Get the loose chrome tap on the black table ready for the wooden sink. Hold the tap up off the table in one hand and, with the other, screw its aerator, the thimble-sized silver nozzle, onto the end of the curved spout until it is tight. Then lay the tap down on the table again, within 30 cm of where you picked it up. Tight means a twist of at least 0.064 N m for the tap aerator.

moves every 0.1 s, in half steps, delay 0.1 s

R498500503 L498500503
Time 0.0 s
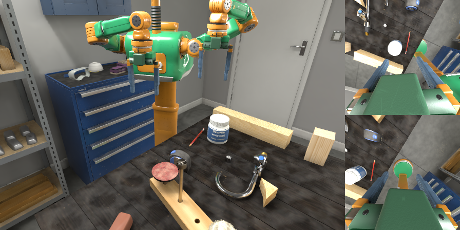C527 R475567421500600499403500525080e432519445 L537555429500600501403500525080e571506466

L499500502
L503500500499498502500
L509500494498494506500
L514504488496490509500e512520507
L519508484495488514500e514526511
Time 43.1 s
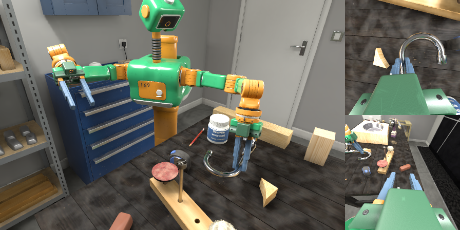C527 R437560378552547429422493438040e396561461 L552611365495596472417512555015e560562433

L499548504
L498536506
L498524506
L498510506
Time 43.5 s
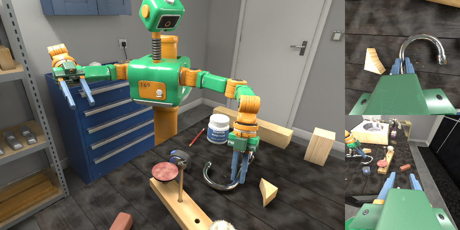C527 R437560378552547429422493438040e396561461 L553619366495596472418512556015e561565434

L496504505
hold
hold
hold
hold
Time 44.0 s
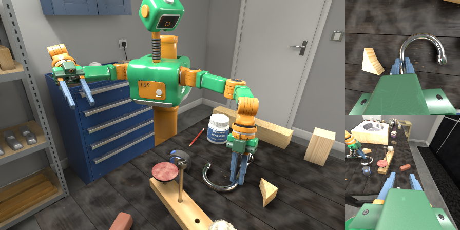C527 R437560378552547429422493438040e396561461 L552620366496596473418512556015e560565433

hold
R496500502
hold
R497500500
R499500502
hold
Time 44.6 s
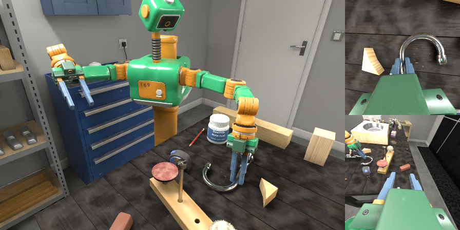C527 R437560378552547429422493438040e396561461 L552620366496596473418512556015e560565433

L499504502497500500519
hold
hold
hold
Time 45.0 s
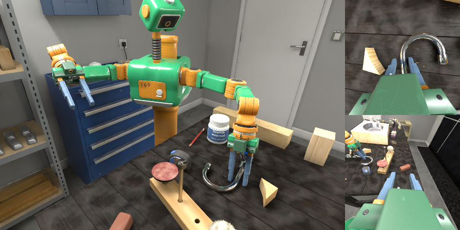C527 R437560378552547429422493438040e396561461 L553620366496596472418512556033e561565433

L495504504
Le495496496
hold
R499500502
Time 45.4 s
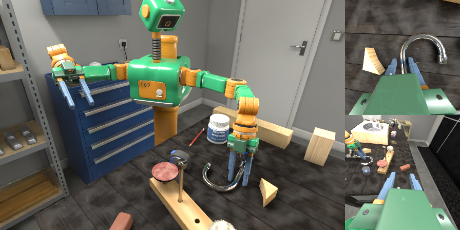C527 R437560378552547429422493438040e396561461 L553620366496596472418513556033e561565434

hold
L495502504
L495492506
L496480512
L500456517
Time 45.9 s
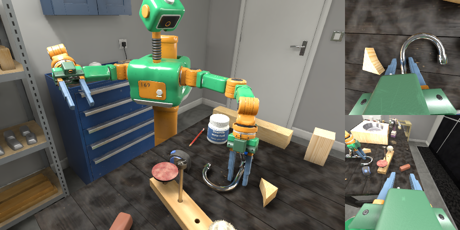C527 R437561378552547429422493438040e396561461 L552619366496596472418512556034e561564434

L502436524
R499498504 L500424533
L497422540
L492428544
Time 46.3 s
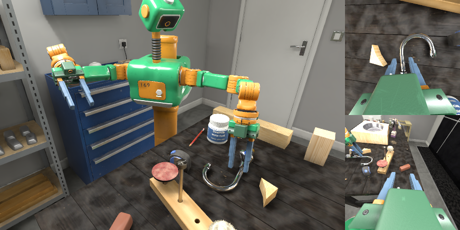C527 R437560378552547429422493438040e396561461 L553605371496596472418513555034e564560438

L489440544
L491456536
L494472525
L495488514
